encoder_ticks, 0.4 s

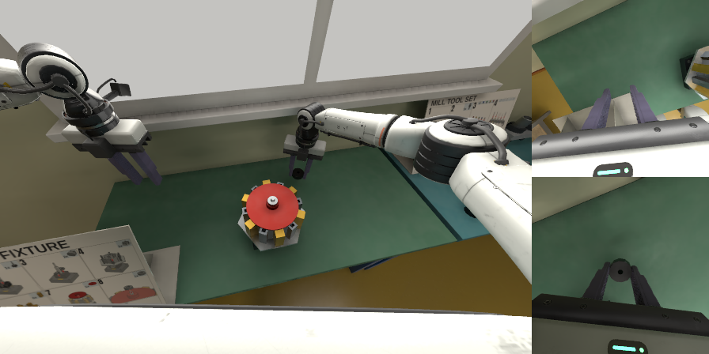R joints 80 13 -103 52 -89 72 -124, 587 -118 64, 2 0 -100, -26 -97 -1, 43. L joints 108 64 -107 111 -83 87 -135, 422 316 237, 0 0 -100, 0 -100 0, 42. Torso joints 403. Base. Head 1 52. Camera 145 1 605, 62 1 -79, 2 -100 0
2962,2191,881,2645,1031,2865,639,43,3282,2780,829,3306,1105,3038,507,42,403,0,0,2048,2058,2639

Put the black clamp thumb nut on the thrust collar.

3077,2272,894,2953,1050,2941,867,34,3278,2780,827,3307,1101,3034,508,42,406,0,0,2048,2058,2639
